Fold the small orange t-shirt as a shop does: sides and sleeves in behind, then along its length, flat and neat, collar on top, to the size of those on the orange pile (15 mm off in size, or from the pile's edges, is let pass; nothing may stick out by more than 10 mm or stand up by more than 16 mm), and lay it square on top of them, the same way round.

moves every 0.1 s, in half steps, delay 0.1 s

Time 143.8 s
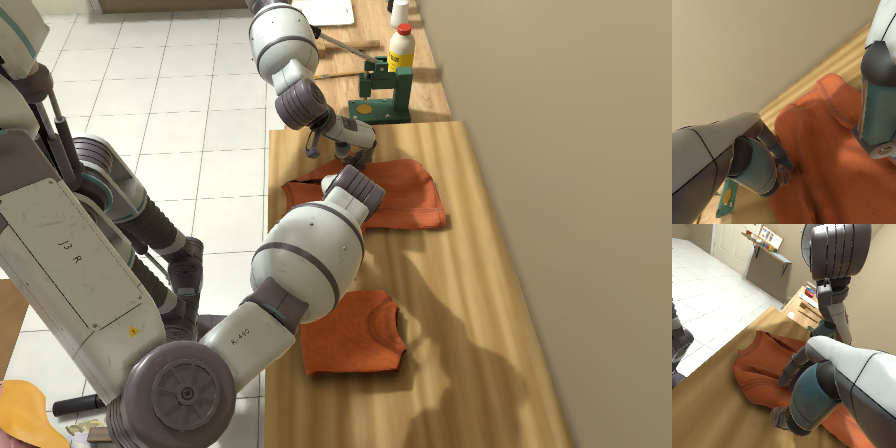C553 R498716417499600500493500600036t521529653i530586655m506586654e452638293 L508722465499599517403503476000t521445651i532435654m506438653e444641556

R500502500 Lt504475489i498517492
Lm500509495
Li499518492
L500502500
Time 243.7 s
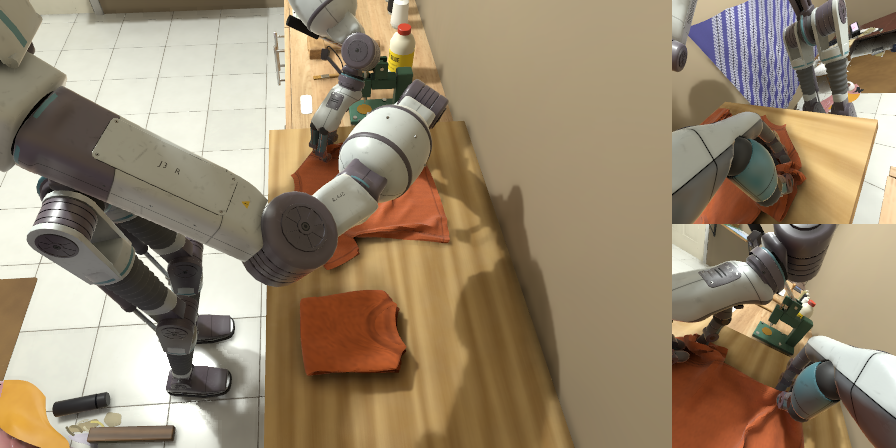C553 R539716476501600500510500599000t521553651i531568654m506566653e480647354 L492726484497600498550503587014t522456651i530423653m506421653e443613571

L502506502t499510502i500495501m500496501
Lt499511502i500494501m500495501
Lt499511502i500494501m500495501
Lt499511502
Lt500511502i500497501m500497501
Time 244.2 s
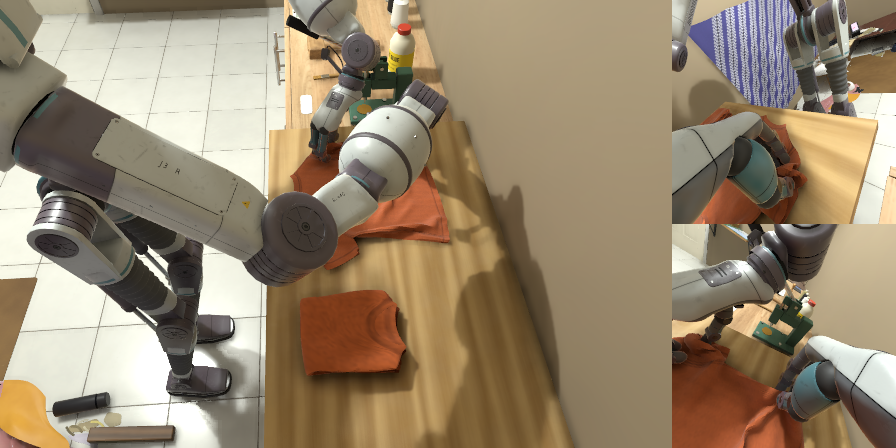C553 R539716476501600500510500599000t521553651i531568654m506566653e480647354 L492726484497600498550503587023t522461652i530418654m506418654e443613571

L502506502t500511502
Lt500505501i500501500m500501500
Lt500499500i500503499m500501500
Lt500494499i500505498m500502499
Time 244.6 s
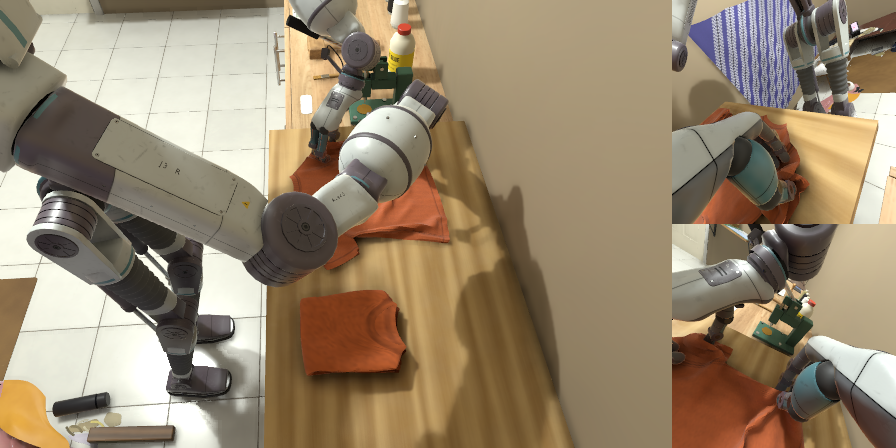C553 R539716476501600500510500599000t521553651i531568654m506566653e480647354 L492726484497600498550503587031t521467653i530415655m506415655e443613571

L500506502t501490498i500507498m500503499
Lt501487497i500508498m500504499
Lt502481494i500512497m500506498
Lt502483494i500511497m500506498
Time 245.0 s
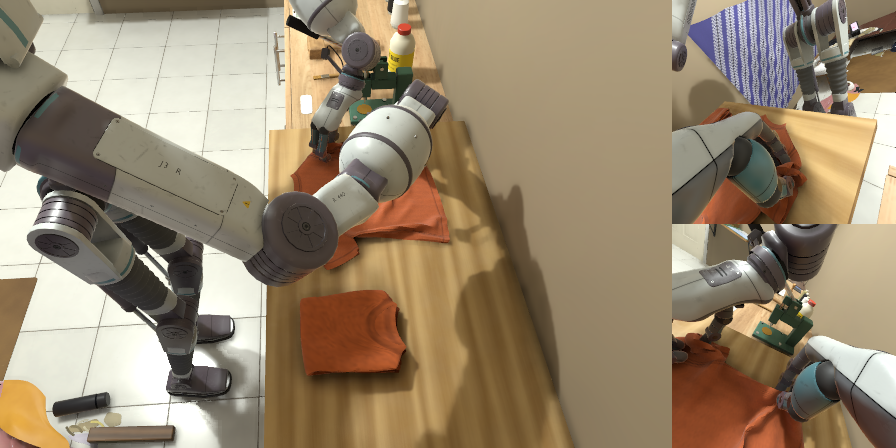C553 R539716476501600500510500599000t521553651i531568654m506566653e480647354 L492726485497600498550503587016t522457651i530423653m506419653e443613571

L500504500t501491497i500506498m500504499
L500504500t500498500i499503500m500501501
L500504500t500502501i499501500
L500506500t500504502i500499501m500499501
Lt500505502m500499501
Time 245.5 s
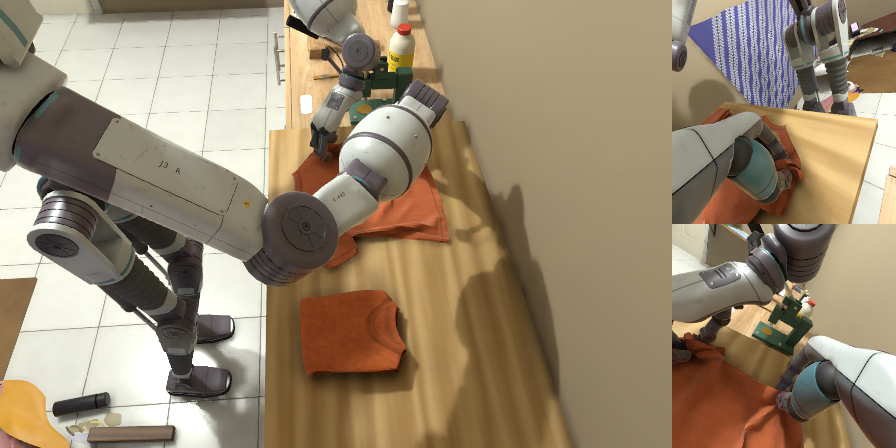C553 R539716476501600500510500599000t521553651i531568654m506566653e480647354 L492726484497600498550503587005t522450650i529428652m506423652e443614571

Lt500505502i500497501
L500508502t499506502i500497501
Li500497501m500498501
Lt499506502i500497501
L500508500t499507503i500496502m500498502
L500506502m500497501
Lt500500501i500501500m500500501
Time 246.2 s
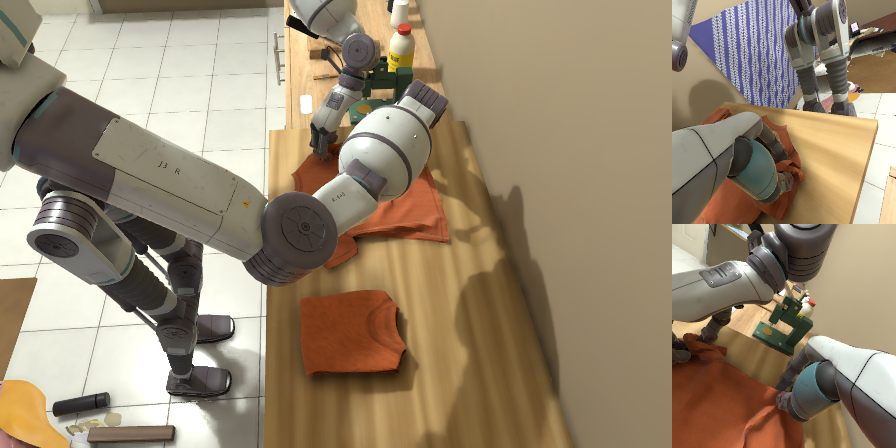C553 R539716476501600500510500599000t521553651i531568654m506566653e480647354 L492726484497600498550503587010t522454652i530424654m506422654e443614571

Lt501493498i500506498m500503499
Lt501490497i500508498m500505499
L500506500t501489496i500508498m500504499
Lt501488496i500508497m500504499
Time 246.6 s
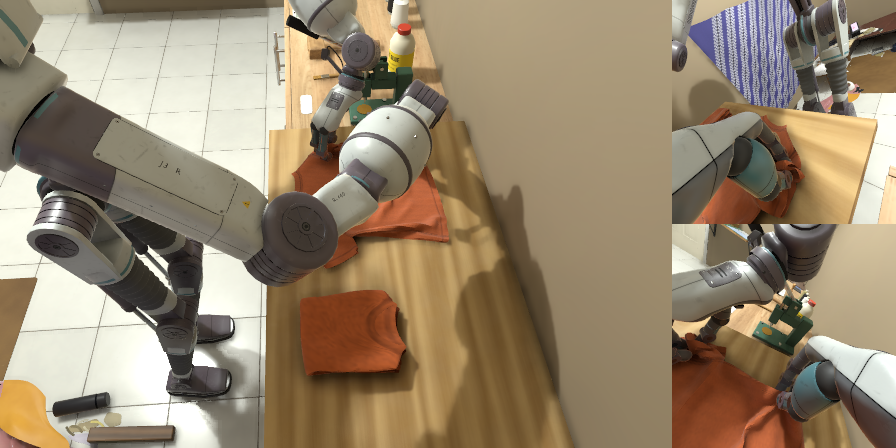C553 R539716476501600500510500599000t521553651i531568654m506566653e480647354 L492726484497600498550503587003t522450651i530429653m506425653e443614571

Lt502481492i500513495m500506498
Lt503480492m500506498
L500506502t503479491i499514495m500506498
Li499515494m500506498
L500508502t503478491m500506498
hold
L500506500i499516494
Lm501507498
hold
L500508502
hold
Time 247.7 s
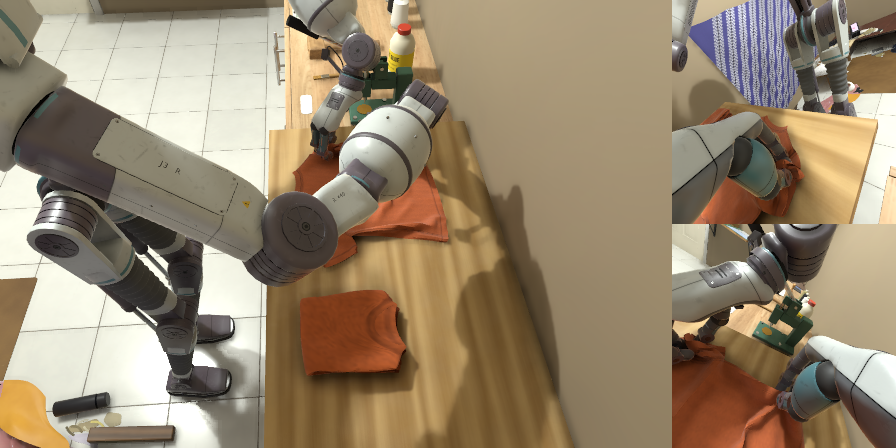C553 R539716476501600500510500599000t521553651i531568654m506566653e480647354 L492726484497600498550504587000t522449651i530428653m506428653e443614571

L500506502
hold
Li500517494
hold
Lt503477490
hold
R500500500 L500500502m500507497
R500498498 L498494500502498498500i498517493
R503496496 L498486498502496498500
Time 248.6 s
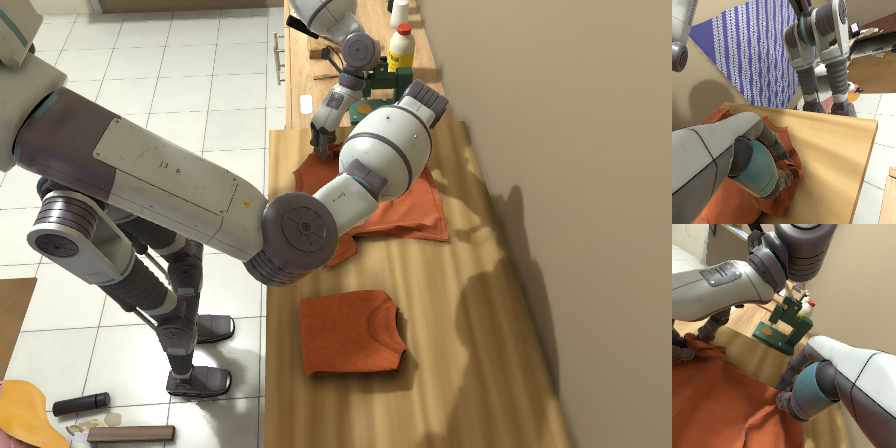C553 R539716476501600500510500599000t521553651i531568654m506566653e480647354 L492726484497600498550504587000t523449651i531429654m506429653e443614571

R501494496502498500500 L496480497502494498500
R499496496504496501500 L497480495502490498500t503476490
R499498494 L495482493504488499500
R501496494504498501500 L497482493504488499500
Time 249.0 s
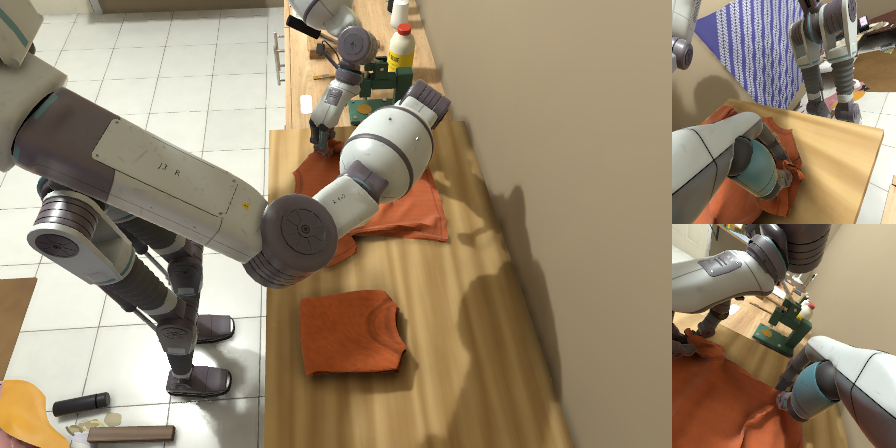C553 R539714475500600502509498600000t521553651i531568654m506566653e480647353 L491722484498600500544501590000t522449651i529429654m506429653e441611573

R501494496504498501500 L498482491504486499500
R501498496504496501500 L496482491507484497500
R501498494506496499500 L494482489507482497500e496478509
R500496492506496499500 L494482487507482497500e499476508
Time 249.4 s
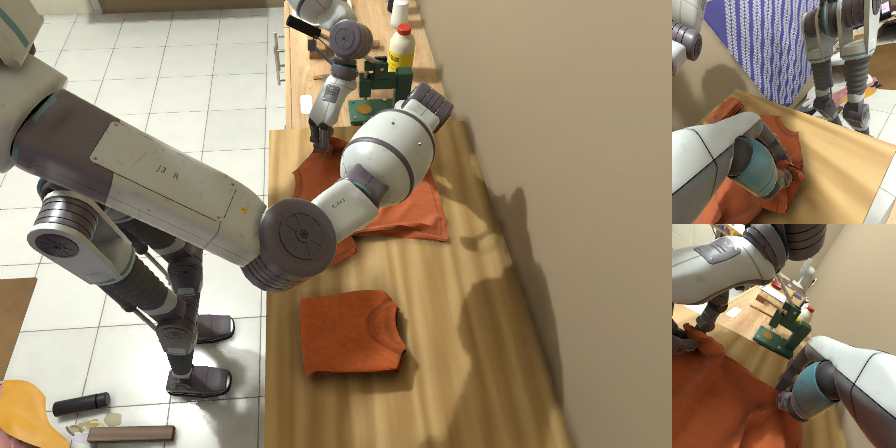C553 R539713475500600505506495600000t521553651i531568654m506566653e480647352 L491718482500600505534496594000t521449651i529429654m506429653e440608575

R500494490506496501500 L497482483507482497500e499480506
R502492488506496501500 L497482481507480497500e499480504
R501496484506496501500 L494482479507478497500
R499496484506494501500 L492484476507478495500
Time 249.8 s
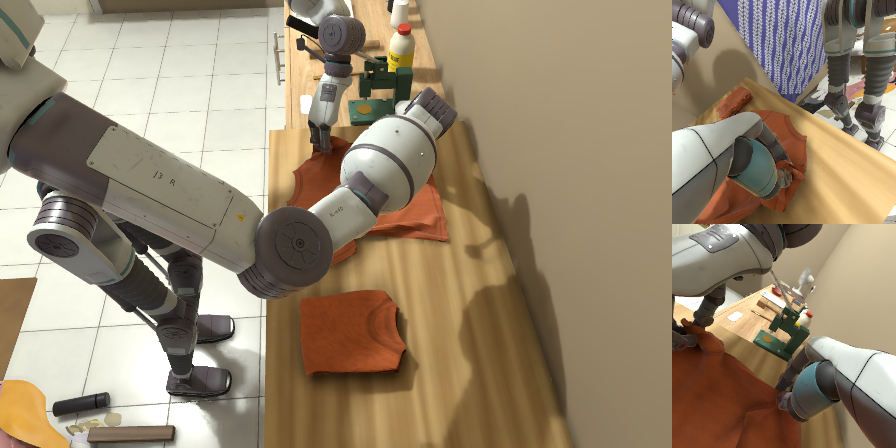C553 R539712472500600510503490599000t521553651i531568654m506566653e478648349 L490714478501599510519490598000t521449651i529429654m506429653e440603576

R501494484506494499500 L495486475507478495500
R501496484506494499500 L497488473507478497500
R501500482506496501500 L497492473507480497500
R502502480506496501500 L497498473509480496500
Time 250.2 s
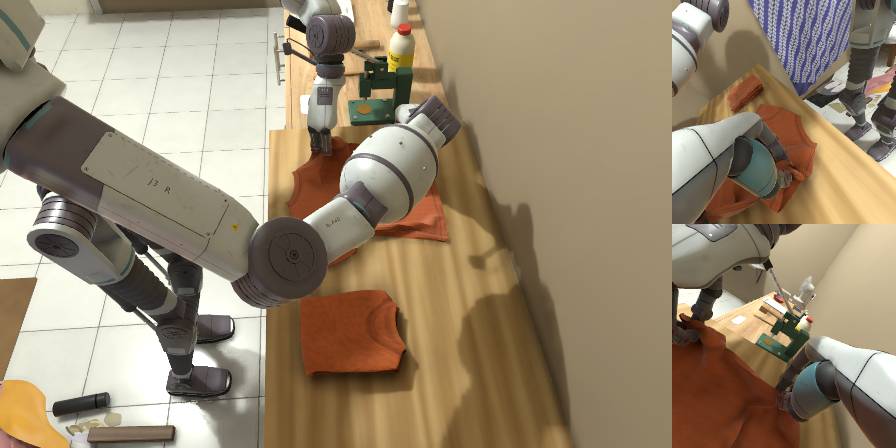C553 R539711469500599514499486599000t521553651i531568654m506566653e477649346 L489711474501599515504485599000t521449651i529429654m506429653e441600575

R502504478506496501500 L499502475509478496500
R502506480506494501500 L497504473507480497500e519502485
R502508480506494499500 L497508473507480497500e521506484
R501510482506496499500 L499510475507482495500
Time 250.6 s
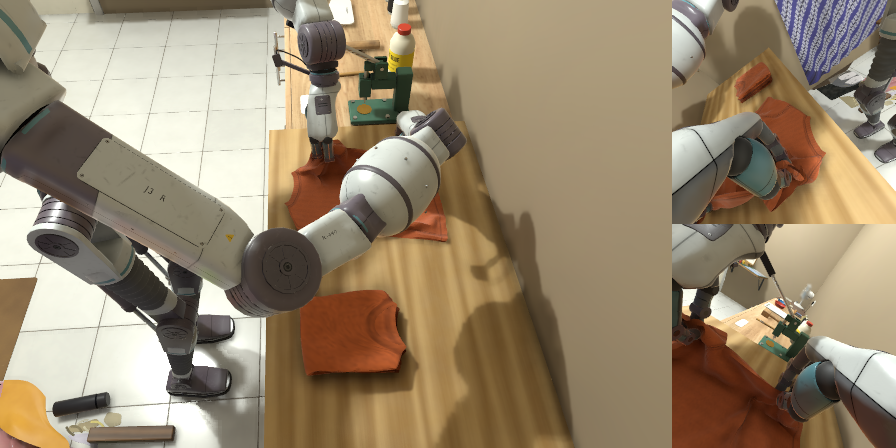C553 R540711465499598519495481598000t521553651i531568654m506566653e475651343 L488711468501597522487478597000t521449651i529429654m506429653e445600573

R501512482506496501500 L498512477507482497500
R503508484504496501500e496502491 L500510480507484497500
R501510484504498501500e496500491 L499512484507486497500
R501514486504498501500 L501514486505486497500
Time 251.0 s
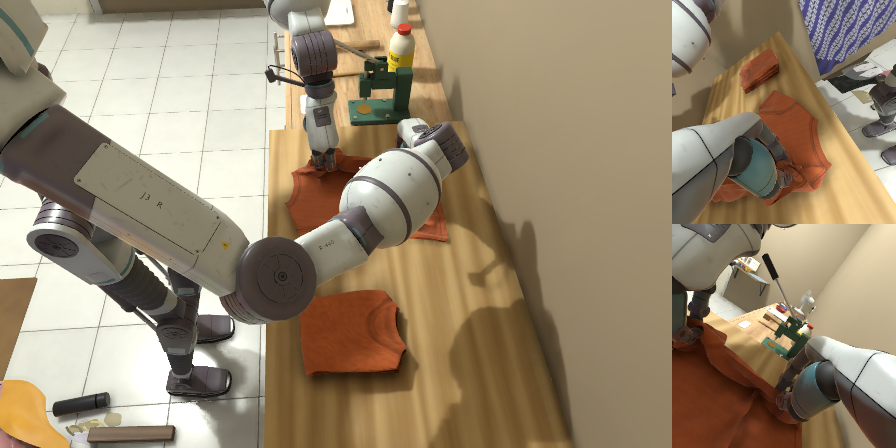C553 R540713461499597523492477597000t521553651i531568654m506566653e473653341 L488714463499596528474473593000t520449651i529429654m506429653e449603569

R500514488 L501514486503488496500
R500514492502498500500 L498516487502490498500
R500514492502496500500 L500514490502492498500
R499512494 L500514490502494498500
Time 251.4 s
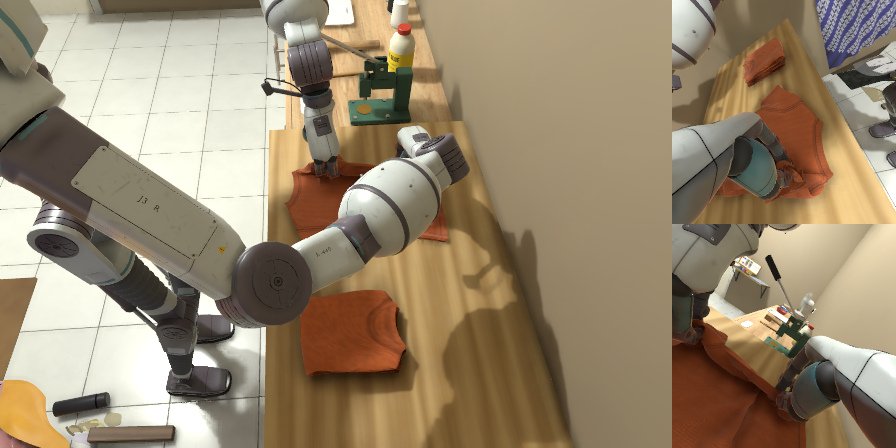C553 R540716459498597525491475596000t521553651i531568654m506566653e471654340 L488717461498595530465471589000t520449651i529429654m506429653e451608566

R501512494 L500514492
hold
L500504500
hold
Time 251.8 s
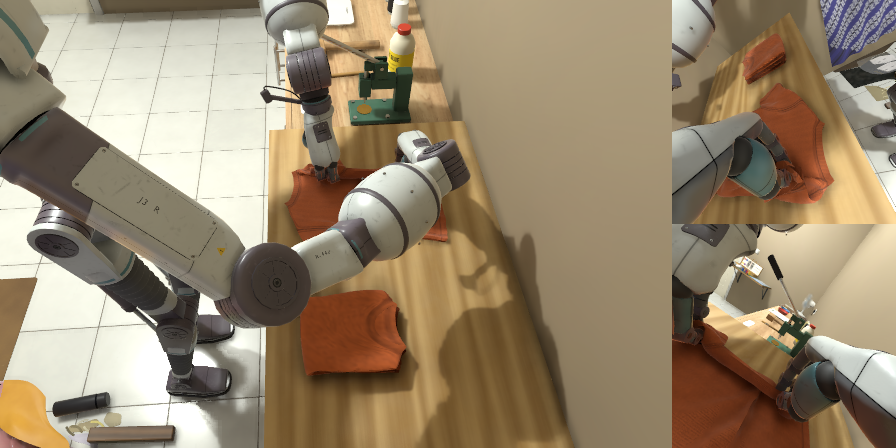C553 R540718458498597525490475596000t521553651i531568654m506566653e470655340 L488719459498595531463471588000t520449651i529429654m506429653e452610565

hold
hold
hold
R500504498502500498500 L500502498504500499500
R501506496 L501504494506500499500
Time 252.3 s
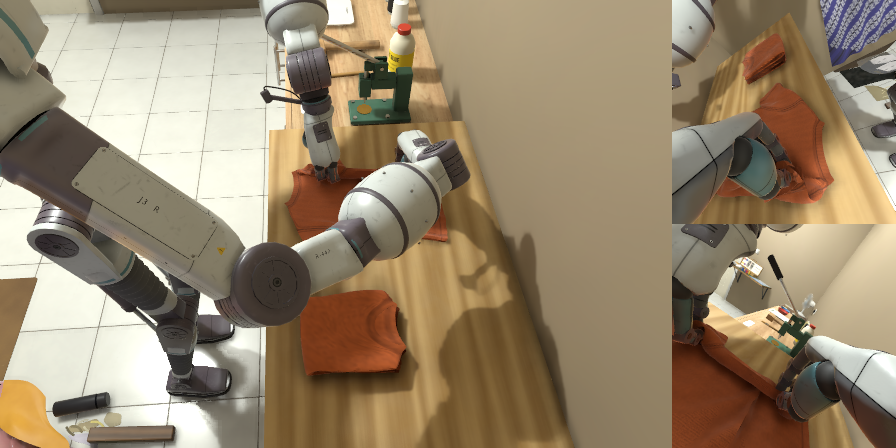C553 R540718458498597525490475596000t521553651i531568654m506566653e471655340 L488719459498595531463471588000t520449651i529429654m506429653e452610565

R500510492 L500508492506498501500
R501508492 L502508490508498501500
R500510492 L502508490508500500500
R499510494 L502508490508500500500
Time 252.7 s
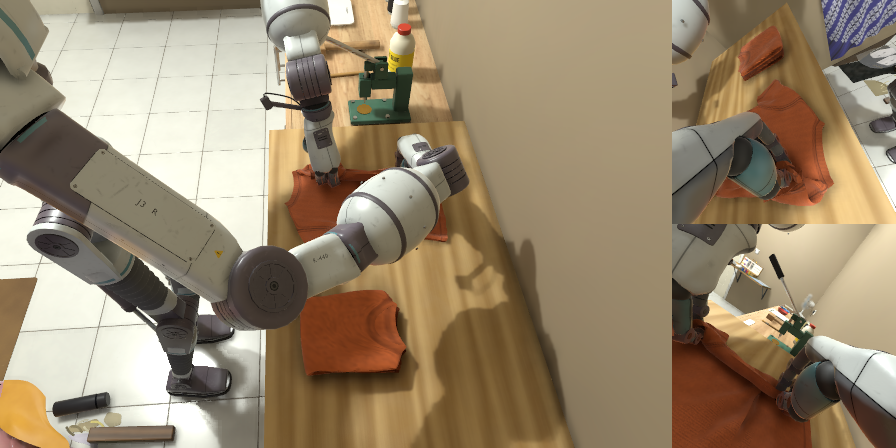C553 R540720456498597526490474596000t521553651i531568654m506566653e469656339 L488721458497594535463466586000t520449651i529429654m506429653e455612561

R499508494 L501508492508500501500
R499508496 L501506494506500501500
R501504496t502516494i498487495m500497499 Lt504484494i500512496m500504499
Rt501501499i499498498m500503500 Lt502499499i500502499m500499501
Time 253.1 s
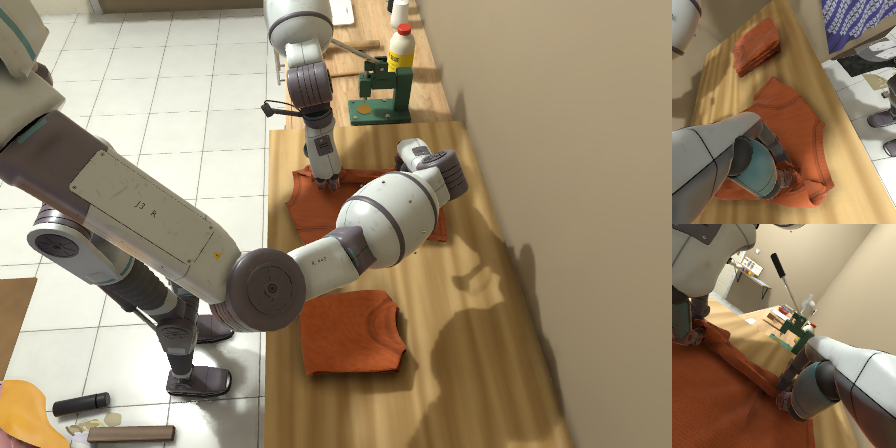C553 R540722455498597526490474596000t521553651i531568654m506566653e469657339 L489722456497591541463461584000t520449651i529429654m506429653e458613557

Rt500491501i499505500m500508501 Lt501510502i500495501m500495502
Rt501489502i500506501m500508502 Lt501511502i500494501m500495501
Rt501489502i500506501 Lt501511502i501494501
Rt500495501i500502500 Lt500504500i500498500
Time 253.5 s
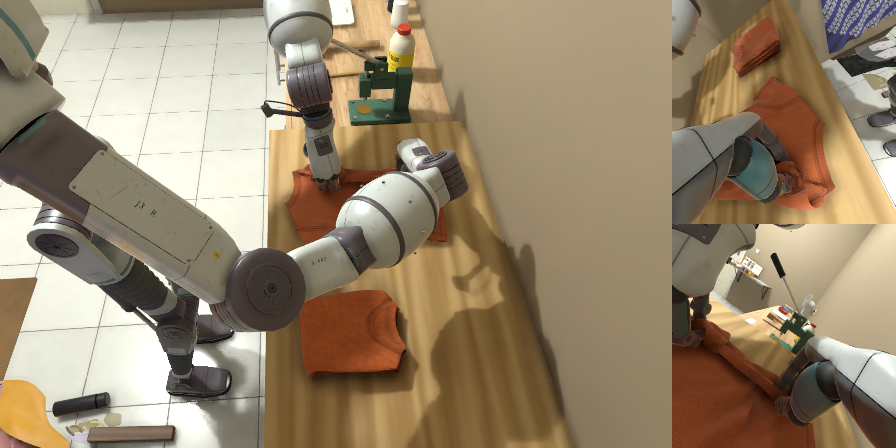C553 R540722455498597526490474596009t521544653i530574655m506574654e469657339 L489722457497591541463461584014t521459653i530424655m506424654e458613557

Rt500499500
Rt500499500i500501500m500502500 Lt500501500i500499500m500499500
R500500498t500497500i500504500m500504500 L500498500494502501500t500503500i500496500m500496500e494494509
R501500496t500498500i500502500m500502499 L500496498486504501500t500502500i500498500m500498500e484492519
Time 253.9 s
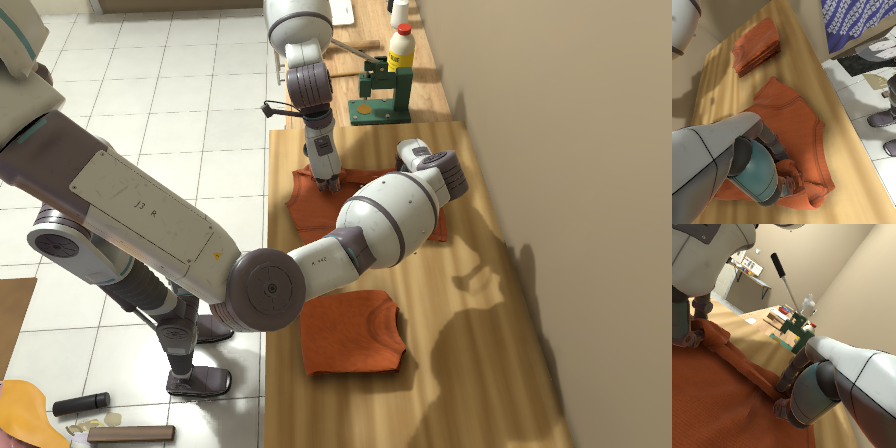C553 R540722455498597526490474596014t522541653i530575654m506576655e469657339 L489722456497592540463462585019t521462653i530423654m506423654e458613557

R501498496492500499500t500496500i500504500m500504500 L501496496478506500500t500504500i500496500m500496500
R499498496482500499500t500498500i500502500m500502500 L501496494473508501500t500502500i500499500m500498500
R499498494476500498500t500496500i500504500m500504500 L504496491473508501500t500504500i500496500m500496500
R501498492476500498500t500497500 L506496489476508500500t500503500m500497500
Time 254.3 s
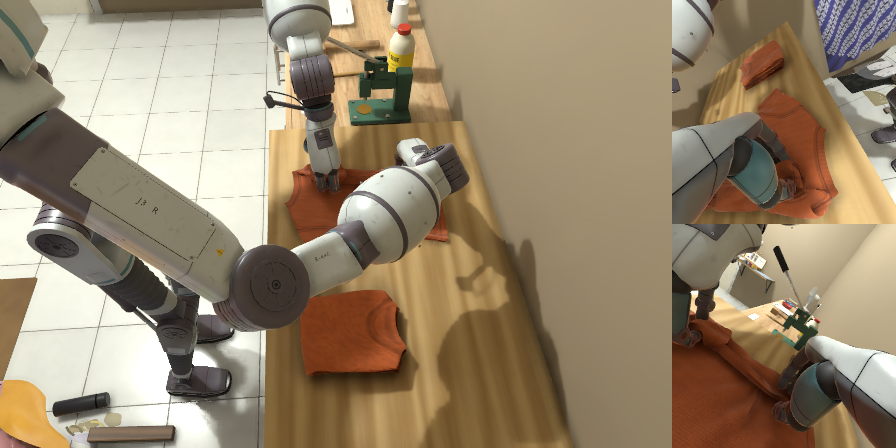C553 R540722453499598518490482598022t521537653i530579654m505580654e470655339 L489721454498597525468476592026t521465653i530419654m506419654e454612562

R502494490482504499500 L507496485478506500500
R502488488486508499500t500498500i500501500m500501500 L508492481480504498500
R501482486488504500500i500502500m500501500 L506486479488502500500
R501474486490500500500m500501500e516472489 L504478478e514488492
